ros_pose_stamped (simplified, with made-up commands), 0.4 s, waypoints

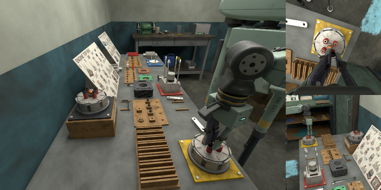R 558 50 106, 0 0 -100, 33 94 0, 12. Base. Camera 903 116 431, -58 -64 -51, -75 67 1
pose: {position: {x: 0.5576, y: 0.0502, z: 0.1065}, orientation: {x: 0.169, y: 0.986, z: 0.001, w: 0.002}}
gripper: {position: 0.0120}
base: {forward: 0.0000, left: 0.0000, turn_left: 0.000}

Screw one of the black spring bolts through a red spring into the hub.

pose: {position: {x: 0.5561, y: 0.0515, z: 0.1065}, orientation: {x: -0.125, y: 0.992, z: 0.001, w: 0.002}}
base: {forward: -0.0001, left: 0.0000, turn_left: 0.000}
